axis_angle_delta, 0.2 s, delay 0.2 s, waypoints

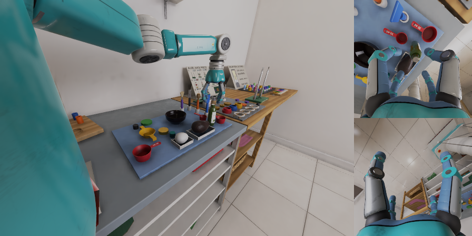R 410 -389 353, 0 0 -100, 1 100 0, 126, tips 0 -73 123, 72 0 123, 0 72 123, -72 0 123. L 607 373 141, 1 0 -100, 97 -25 1, 64, tips 0 39 123, 39 0 123, 0 -38 123, -38 0 123. Base. Head 50 25. Camera 137 70 293, 58 69 -42, 76 -64 0

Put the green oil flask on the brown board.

right position: -0.1 0.0 0.1; rotation: -0.29 -0.52 0.81 0.4; thumb: 0.0 0.0 0.0; middle: 0.0 0.0 0.0; ring: 0.0 0.0 0.0
left position: 0.1 -0.5 -0.2; rotation: -0.50 -0.03 0.87 0.2; gripper: 6.4; thumb: 0.0 0.0 0.0; index: 0.0 0.0 0.0; middle: 0.0 0.0 0.0; ring: 0.0 0.0 0.0
base: 0.0 0.0 0.0
